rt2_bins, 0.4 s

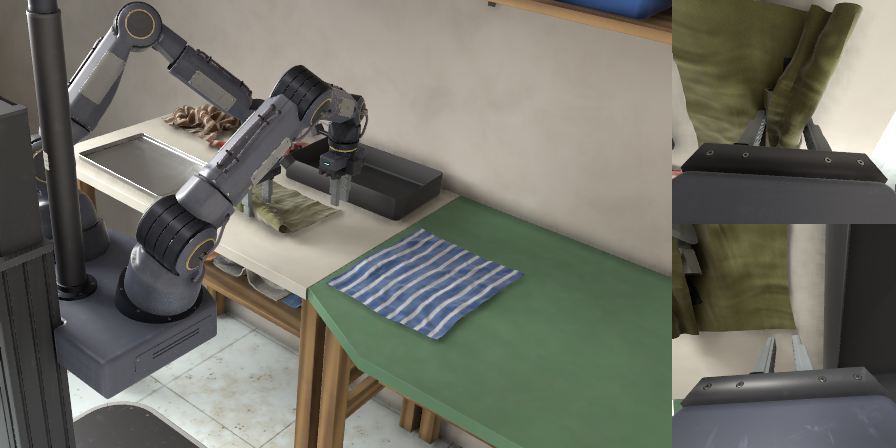R 598 -149 47, 0 0 -100, 100 0 0, 23. L 469 -9 19, 4 0 -100, -100 0 -4, 52. Base. Camera -753 -1172 919, 70 53 -49, 63 -77 7

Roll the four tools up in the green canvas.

0 128 128 128 128 128 128 202 127 128 128 128 134 128 47 128 128 128
